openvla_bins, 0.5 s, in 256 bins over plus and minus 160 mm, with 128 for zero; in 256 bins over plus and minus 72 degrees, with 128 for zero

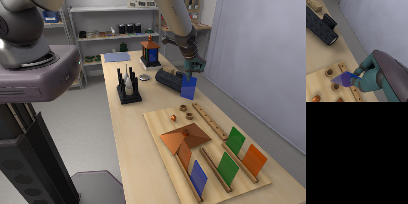R 168 -113 766, 0 82 57, 64 -44 63, 0, tips 15 37 125, 17 51 125, 6 44 65, -10 42 57, -22 41 52. Base. Camera 578, 1 -83 -56

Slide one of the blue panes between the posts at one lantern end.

77 68 183 128 108 114 0 129 128 128 128 128 129 128 128 128 128 128 128 128 128 128 128 128 128
